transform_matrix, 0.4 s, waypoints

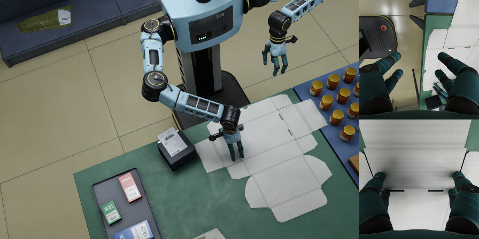R 535 -115 794, 0 0 -100, -100 2 0, 112, tips 18 -66 131, 19 66 131, -19 66 131, -19 -67 131. L 341 177 916, 21 -14 -97, 98 0 21, 63, tips 19 40 131, 19 -39 131, -19 -39 131, -19 39 131. Base. Camera 1242 -437 2368, -50 9 -86, 37 92 -12
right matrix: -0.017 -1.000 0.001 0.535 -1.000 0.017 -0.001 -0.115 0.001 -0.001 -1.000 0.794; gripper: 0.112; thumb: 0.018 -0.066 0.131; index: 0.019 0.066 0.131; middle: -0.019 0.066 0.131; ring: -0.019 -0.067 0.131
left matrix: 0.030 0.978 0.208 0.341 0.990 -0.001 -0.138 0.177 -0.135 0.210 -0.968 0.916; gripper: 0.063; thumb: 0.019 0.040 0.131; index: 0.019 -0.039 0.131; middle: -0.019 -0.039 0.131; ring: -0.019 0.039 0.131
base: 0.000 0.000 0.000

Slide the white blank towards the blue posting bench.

right matrix: -0.011 -1.000 0.001 0.534 -1.000 0.011 -0.005 -0.114 0.005 -0.001 -1.000 0.786; gripper: 0.102; thumb: 0.019 -0.062 0.133; ring: -0.019 -0.060 0.133
left matrix: 0.038 0.979 0.201 0.342 0.990 -0.009 -0.143 0.179 -0.138 0.204 -0.969 0.916; index: 0.019 -0.040 0.131; middle: -0.019 -0.040 0.131; ring: -0.019 0.040 0.131
base: -0.061 0.002 0.000
